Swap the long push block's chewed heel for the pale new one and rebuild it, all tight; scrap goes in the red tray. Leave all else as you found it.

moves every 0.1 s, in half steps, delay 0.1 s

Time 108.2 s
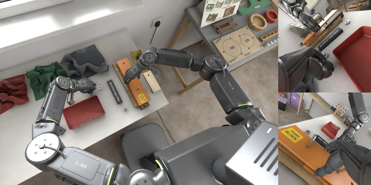C572 R517700326505600492415500447064t513500605i518577605m503577605r489576602l477574592e603641324 L455708311500600500413500451028t514480604i517438605m503440605r489445602l477443592e445632236

hold
hold
R503482498t500536496r501494500 Lt500487497i500509498m500504499
R503464498 Lt500496500i500503500m500502500
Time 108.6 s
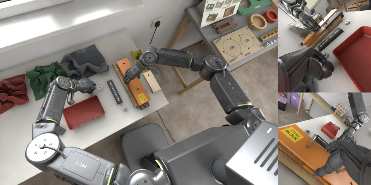C572 R517700326505600492415500447064t513500605i518577605m503577605r489576602l477574592e603641324 L455708311500600500413500451028t513480604i517439605m503440605r489445602l477443592e445632236

R503438498 Lt500501500i500499500m500499500r500499500l500499500
R503418498 L502498499t500501500i500498500m500499500r500498500l500498500
R504402499e509448513 L503484498t500501500i500498500m500498500r500497500l500497500
R511400505e513446513 L504464499t500502500i500498500m500498500r500497500l500497500
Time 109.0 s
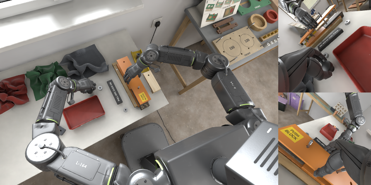C572 R517693326505600492415500447064t513500605i518577605m503577605r490576602l477574592e604638325 L455708311500600500413500451032t513482604i517437606m503438606r489444602l477442592e445632236

R539420522e532456512 L509434496t500506500i500495500m500495500r500493500l500493500
R572446544e559472509 L521414491t500511500i500490500m500490500r500487500l500485500
R600470561e574488507 L554422477500502500500t500515500i500486500m501486500r500484501l500483498
R613486570e582496501 L587444462500504500500t500517500i500484500m501484500r500482500l500484496
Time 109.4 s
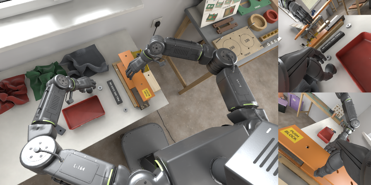C572 R521680329505600493415500447064t513500605i518577605m503577605r490576602l477574592e609630327 L455701310500600500413500451043t513488605i517431606m503433606r489436602l477432593e443628234

R618494573e580498498 L617470449500506500500i500490500r500486500
R618498573e573498495 L629486441500506500500m500494499r500492499e491480468
R619498575e569496493 L635496440499506498500e495484477
R619498575e562484493 L637500439499506498500e496488486
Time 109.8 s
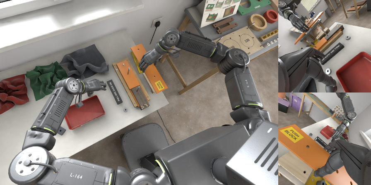C572 R538678340504600492415500447064t513500605i518577605m503577605r490576602l477574592e622630327 L470694304499600500411499454075t513504605i517416606m504417606r489417603l477418589e441623227

R619498575e556470494 L640500444e502490503
R618498573e547466495 L642500450501504497500e505490518
R611498571e537466495 L646502467501504497500e510494548
R601498563e527474497 L646502485
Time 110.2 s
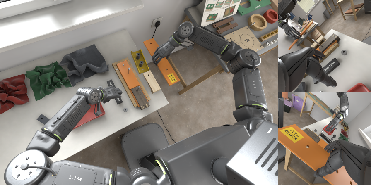C572 R556678352505600492415500447064t513500605i518577605m503577605r490576602l477574592e632626326 L491694295499600500410499456076t513505605i517416606m503416605r489416602l477418589e441621225

R582498552e518476495 L646504507
R561498539e507482500 L644504523499502498500
R537496524e502482499 L635506531
L623512531
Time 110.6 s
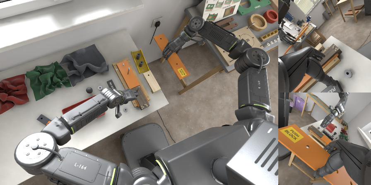C572 R570678361504600492415500447064t513500605i518577605m503577605r490576602l477574592e636622325 L513695295499600500410499457076t513505605i517416606m503416605r489416602l477418589e444620239

L590520524
L559526514
L530524506
L513516501
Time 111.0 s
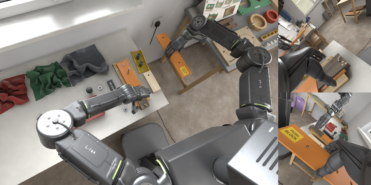C572 R573678362505600492415500447064t513500605i518577605m503577605r490576602l477574592e636621325 L529698300500600499409499458076t513505605i517416606m503416605r489416602l477418589e452623254

L504508499
hold
hold
hold
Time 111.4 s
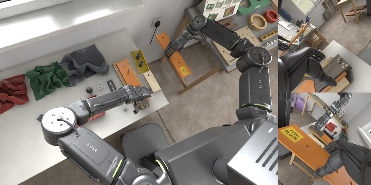C572 R573678362505600492415500447064t513500605i518577605m503577605r490576602l477574592e636621325 L531700300500600500410500457076t513505605i517416606m503416605r489416602l477418589e453624255

hold
hold
R498498497
L501498494
R498498497
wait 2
L501500497
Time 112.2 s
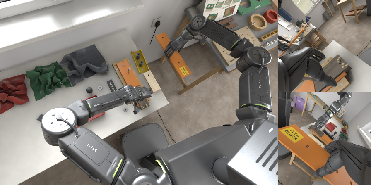C572 R572678362505600492415500447064t513500605i518577605m503577605r490576602l477574592e636621325 L531700300500600500410500457076t513505605i517416606m503416605r489416602l477418589e453624255

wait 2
L501516497t500495500i500503500m500505500r500505500l500504502
L501532497
L501542494t500496500i500503499m500505500r500505500
L499542496t500497499i500503499m500504500r500503500
L501530494t500498500i500503500
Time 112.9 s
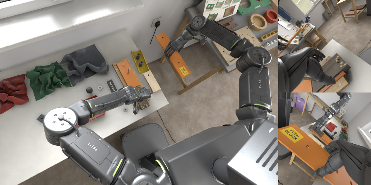C572 R572678362505600492415500447064t513500605i518577605m503577605r490576602l477574592e636621325 L531703300500600500410500457067t513500605i517420606m503421605r489421602l477422590e453627255

Lt500497500i500501500
Rt502535496i499480499 L501506497t500499500i500502500
hold
hold
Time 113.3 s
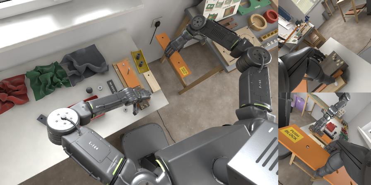C572 R572678362505600492415500447064t513500605i518577605m503577605r490576602l477574592e636621325 L531707299500600500410500457061t513497604i517422605m504424605r489423602l477422591e454629256

hold
Lt500497500i500503500m500503500r500503500l500503501
Lt500494500i500505500m500505500r500505500l500505501
Li500505500m500505500r500505500
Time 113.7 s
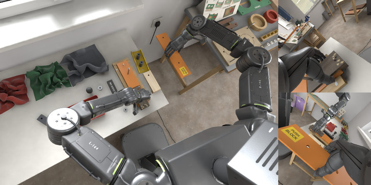C572 R572678362505600492415500447064t514500605i517577605m503577605r490576602l477574592e636621325 L531707300500600500410500457058t513496604i517425605m504426605r489425602l477424591e454629256

Lt500495500i500505500m500505500r500505500l500505500
Rt499535496 Lt499500500i500501500m500505500r500505500l500505500
Lt500492500i500504500m500501500r500505500
Lt501477497i500511499m500504499
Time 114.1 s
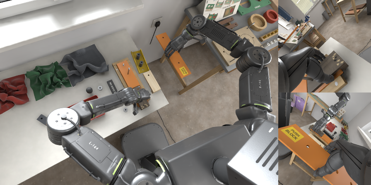C572 R572678362505600492415500447064t513500605i517577605m503577605r490576602l477574592e636621325 L531707300500600500410500457052t513494604i517429605m504430605r489431602l477431592e454629256

Lt503463492i500518498m500507499r500504500
Lt503462489i500520497m500510498r500505500
Lt502462489i500522497m500512498l499502500
L501496497i500523496r501506499
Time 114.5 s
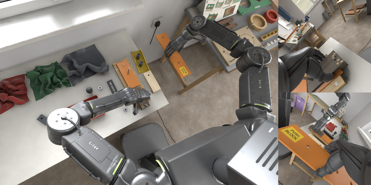C572 R572678362505600492415500447064t513500605i517577605m503577605r490576602l477574592e636621325 L531707300500600500410500457048t514490605i517429605m503430605r489431602l477432592e454629256

L501482497l500502500
L501462497
L501434497
L502410496
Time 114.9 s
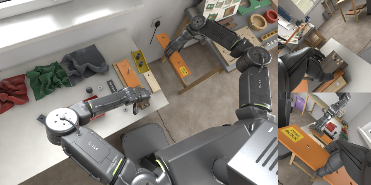C572 R572678362505600492415500447064t513500605i517577605m503577605r490576602l477574592e636621325 L531704300500600500410500457048t514490605i518429605m503430605r490431602l477434592e454628255

L502392496e485434488
Re496504501 L502384496500502500500e490430488
L499390496e491434487
L497402495500500500500e491446482
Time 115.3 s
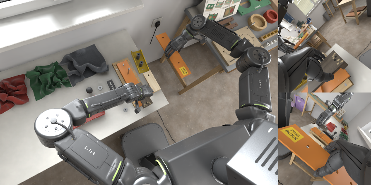C572 R572678362505600492415500447064t513500605i517577605m503577605r490576602l477574592e636621325 L531688300500600500409500458048t514490605i518429605m503430605r490431602l477434592e452619254

L479424490499492498500e482460466
L455446486501480497500
L426472479499468496500
L403494473498458494500t501462488
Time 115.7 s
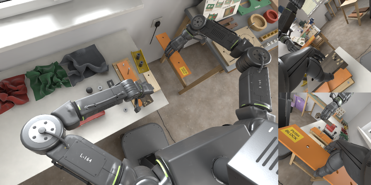C572 R572678362505600492415500447064t513500605i517577605m503577605r490576602l477574592e636621325 L528677299501600500412501453048t514490605i518429605m503430605r490431602l477434592e449612249

L390506467497454492500
L385512468497450492500
Rt498535497 L384514466497450495500
L384516466497450495500
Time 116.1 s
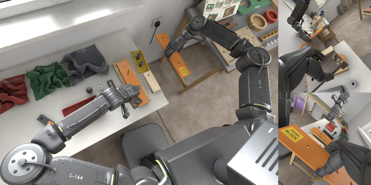C572 R572678362505600492415500447064t513500605i517577605m503577605r490576602l477574592e636621325 L511677294505600500426504432048t514490605i518429605m503430605r490431602l477434592e442614230

L384516466497450495500
L385516468497450495500
L391516469498450494500
Rt502536497i500481500 L398518472498450494500
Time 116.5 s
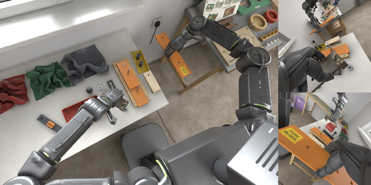C572 R572678362505600492415500447064t511500605i517577605m503577605r490576602l477574592e636621325 L493680290508600500447504415048t514490605i518429605m503430605r490431602l477434592e440617211

L406522473497450495500t500463488m501512498
L411526474497450495500
L417528476497448495500
L422530477498448494500
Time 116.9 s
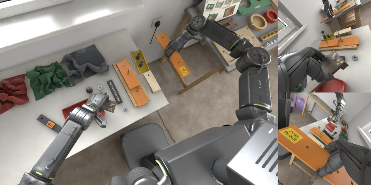C572 R572678362505600492415500447064t511500605i517577606m503577605r490576602l477574592e636621325 L478684286512599501472505404048t513490605i518430605m504430605r490430602l477434592e441619197

L428530478498448494500
L431532478498450494500
L435532481498450494500
L437534481497450495500
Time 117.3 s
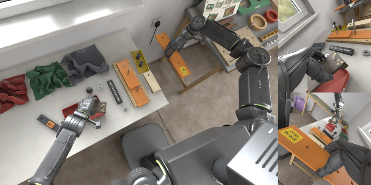C572 R572678362505600492415500447064t511500605i517577606m503577605r490576602l477574592e636621325 L466689283515599504500504400048t513490605i518430605m504430605r490430602l477434592e443620190

L443532482497452495500
Rt503536497r500494500 L447532482497456495500
L457526485499464496500
L469518489499474496500
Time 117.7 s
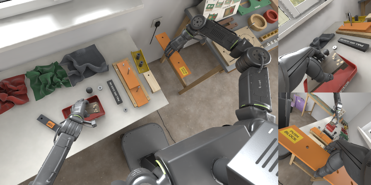C572 R572678362505600492415500447064t513500605i517577606m503577605r490576602l477574592e636621325 L457694281517598506525502403048t512490604i518430605m504430605r490430602l477434592e444621188

L481510493499484498500
hold
hold
Lt503462488i499522496
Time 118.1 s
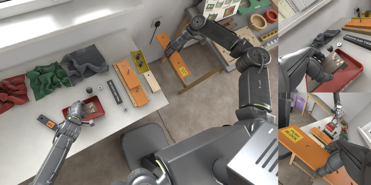C572 R572678362505600492415500447064t513500605i517577606m503577605r489576602l477574592e636621325 L454696280518598507534501406048t512490604i518430605m504430605r490430602l477434592e444621187

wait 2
Rt500535496
hold
L504496499
hold
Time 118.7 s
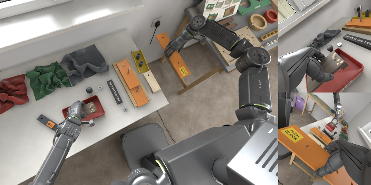C572 R572678362505600492415500447064t513500605i517577606m503577605r489576602l477574592e636621325 L454696280518598507534501406048t513490605i517429605m504430605r490430602l477434592e444621187

hold
hold
hold
L503514501502500499500
L503532501
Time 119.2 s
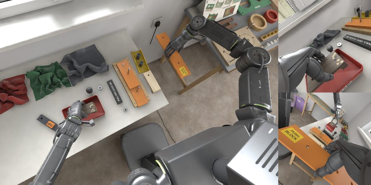C572 R572678362505600492415500447064t513500605i517577606m503577605r489576602l477574592e636621325 L454696280518598507534501406048t513490605i517429605m504430605r490430602l477434592e444621187

L501552502
L501562502503500501500
L500558500503500501500
Rt499535497 L502548499
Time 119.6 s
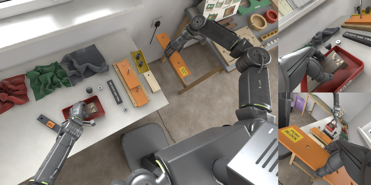C572 R572678362505600492415500447064t513500605i517577606m503577605r489576602l477574592e636621325 L454704281518598508534502406048t513490605i517429605m504430605r490430602l477434592e443622191

L503530498
hold
hold
hold
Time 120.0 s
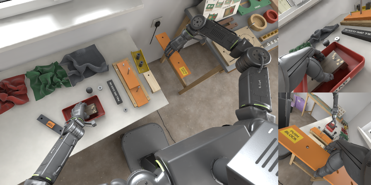C572 R572678362505600492415500447064t512500605i517577606m503577605r489576602l477574592e636621325 L454709281518598509534502406048t513490605i517429605m504430605r490430602l477434592e442623194

hold
Lt501471493i500517498m500509498r500504500
Lt500490499i500506500m500503500r500501500
Lt500501500i500499500m500499500r500499500l500499500
Lt500501500i500499500m500499500r500499500l500498500
Lt500501500i500498500m500498500r500498500l500497500
Lt500501500i500498500m500498500r500497500l500497500
Lt500505500i500495500m500495500r500494500l500494500
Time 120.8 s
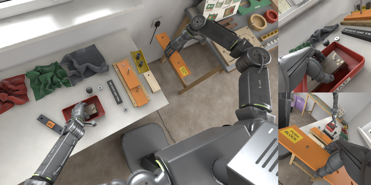C572 R572678362505600492415500447064t512500605i517577606m503577605r489576602l477574592e636621325 L454709281518598509534502406053t513493604i517427605m504428605r490429602l477432592e442623195

Lt500510500i500490500m500490500r500490500l500489498
Lt500508500i500493500m500492500r500493500
Lt499504500i500498500m500497500r500497500
Lt499500500i500502500m500501500l500498499
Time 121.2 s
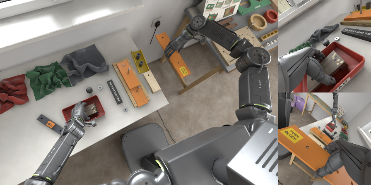C572 R572678362505600492415500447064t512500605i517577606m503577605r489576602l477574592e636621325 L454709281518598509534502406070t513502605i517418605m504419606r489420602l477421590e442623194

hold
L502496499t500499500
L502482499
L504462499
L519438507500508500500
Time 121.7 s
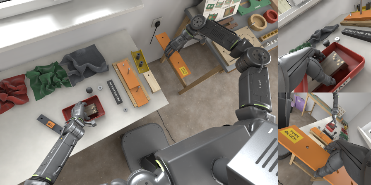C572 R572678362505600492415500447064t512500605i517577606m503577605r489576602l477574592e636621325 L454708281518598509534502406068t513501605i517420606m504420606r489419602l477419589e442623194

L540420517501516502500
L569422532502530503500
L593434544502542506500
L611446552502548506500
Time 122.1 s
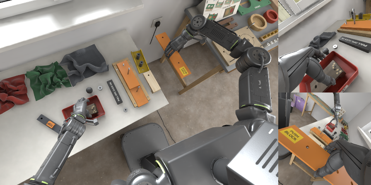C572 R572678362505600492415500447064t512500605i517577606m503577605r489576602l477574592e636621325 L460697284518598508525503403068t513501605i517420606m504420606r489419602l477419589e443621191

L618454556503552508500
L621456557503552508500e483490595
L620456555503552508500
L620454555503552508500
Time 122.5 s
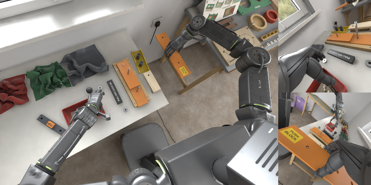C572 R572678362505600492415500447064t512500605i517577606m503577605r489576602l477574592e636621325 L478690293515599504498505400068t513501605i517420606m504420606r489419602l477419589e441621202

L620456555503552508500
L621460557502554506500
Rt501535497r500494501e497500499 L620464555502554506500e517474632
L620472555503552508500e526470634
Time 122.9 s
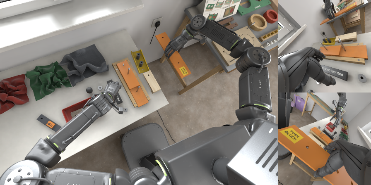C572 R572678362505600492415500447064t512500605i517577606m503577605r489576602l477574592e636621325 L496683301511599501470505405068t513501605i517420606m504420606r489419602l477419589e440618219

L620478555504552507500
L620486555504552507500
L620490555504552507500
L620494555502552506500
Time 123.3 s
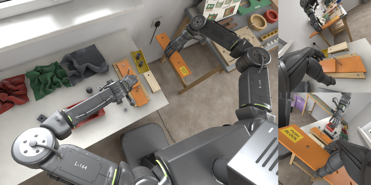C572 R572678362505600492415500447064t512500605i517577606m503577605r489576603l477574592e636621325 L515680310507600500444504417068t513501605i517420606m504420606r489419602l477419589e445614240

L620498555503552508500
L620498555503552508500e588492619
L620504555504552507500e590504608
L613524552503550505500e594528599
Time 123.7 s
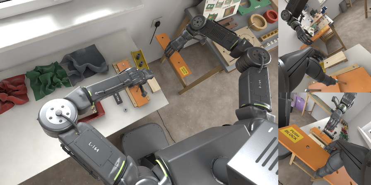C572 R572678362505600492415500447064t512500605i517577606m503577605r489576603l477574592e636621325 L533680319503600499423501436068t513501605i517420606m504420606r489419602l477419589e456612260

Re496502501 L602552546503544505500e591552584
L573582531502532503500e574566562
L544600516503518501500
L518594505
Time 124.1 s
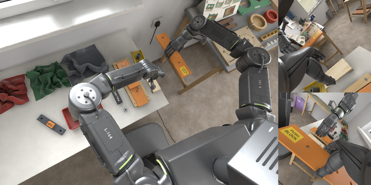C572 R572678362505600492415500447064t512500605i517577606m503577605r489576603l477574592e636622325 L548688327500600499411499455068t513501605i517420606m504420606r489419602l477419589e470617274

L504576499
L499548496
L498528497
hold
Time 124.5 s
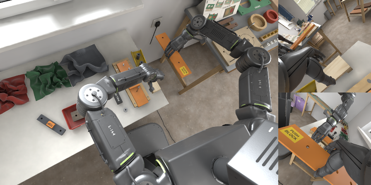C572 R572678362505600492415500447064t512500605i517577606m503577605r489576603l477574592e636622325 L550699327500600500410500457068t513501605i517420606m504420606r489419602l477419589e474626276

hold
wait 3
L499498496
L499508496t500498500i500501500r500504500l500503501
L499524496t500490501i500504501m500502500
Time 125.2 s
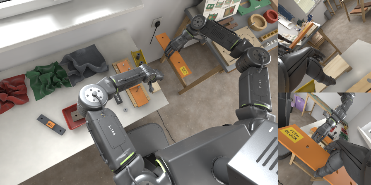C572 R572678362505600492415500447064t512500605i517577606m503577605r489576603l477574592e636622325 L550701327500600500410500457068t513501605i517420606m504420606r489419602l477419589e474627276

Rt502535497r501495500 L498538497t500499500i500501500r500501500
L498542497t500495500i500502500r500501500
L498536497t501482499i500509500m500505500
Lt500501500i500501500m500502500
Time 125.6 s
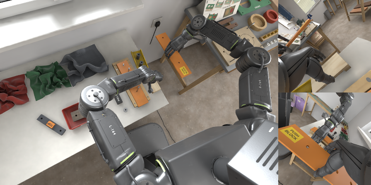C572 R572678362505600492415500447064t513500605i517577606m503576605r490576603l477574592e636622325 L549705327500600500410500457062t513496605i517423606m504422606r489422602l477422590e475630276

Lt500506499l500502501
Lt500509499i500498499
Lt500504499
Lt500501500
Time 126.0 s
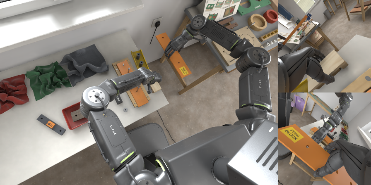C572 R572678362505600492415500447064t513500605i517577606m503576605r490576603l477574592e636622325 L549708327500600500410500457060t513497604i517424606m504424606r490423602l477424591e476632276

Ll500499500
L499498496
Lt500496500i500504500m500503499r500503500l500504501
Lt500495500i500507500m500505499r500505500l500505501
Lt500495500m500505500r500505500l500505500
Lt500495500i500506500m500505500r500505500l500504500
